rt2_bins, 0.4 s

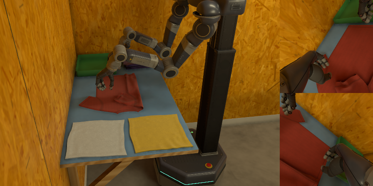R 502 -140 877, -9 0 -100, 100 0 -9, 22, tips 15 28 125, 21 66 125, 4 65 126, -12 66 122, -28 67 110. L 566 109 878, -9 4 -100, -88 47 9, 23, tips 15 -28 124, 21 -66 125, 4 -66 125, -12 -66 122, -27 -68 110. Base. Camera 563 1373 1564, -12 -86 -50, -99 14 -1

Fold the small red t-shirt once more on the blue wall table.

0 130 128 131 129 126 128 196 128 128 128 128 128 128 128 128 128 128 128 128 128 128 128 129 128 131 128 127 128 194 128 128 128 128 128 128 128 128 128 128 128 128 128 128 128 128 128 128
